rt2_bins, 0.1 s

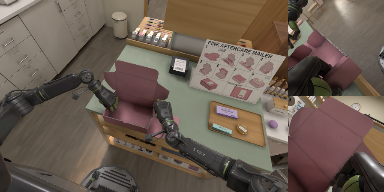R 510 -141 946, 52 33 -78, 66 42 62, 0, tips 21 44 80, 17 47 124, 6 43 75, -10 40 66, -22 39 60. L 445 97 883, 0 -1 -100, 20 98 -1, 4, tips 15 -40 124, 21 -61 125, 4 -58 124, -12 -54 121, -27 -58 109. Base. Camera 146 -167 1580, 54 13 -83, 32 -95 5

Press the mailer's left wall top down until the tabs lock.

0 128 127 125 128 128 128 255 128 128 128 128 128 128 128 128 128 128 128 128 128 128 128 128 128 128 128 128 128 255 128 128 128 128 128 128 128 128 128 128 128 128 128 128 128 128 128 128
